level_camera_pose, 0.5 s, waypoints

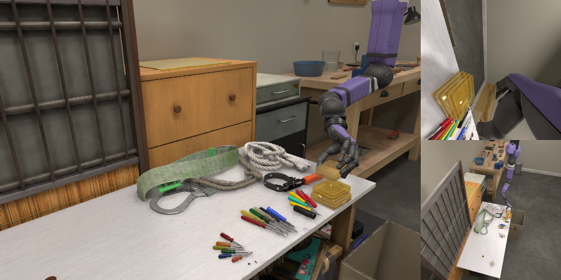R 335 374 773, -65 57 -50, 59 -4 -81, 59, tips 15 9 123, 21 83 123, 4 84 123, -12 77 119, -27 78 107. Base. Camera 473, -1 34 94, 100 3 0
R584593443435557450559496419059t500500500i500500500m500500500r500500500l500500500 B500500500

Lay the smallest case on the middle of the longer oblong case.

R586600443435557450558496419045t500518497i500489499m500492499
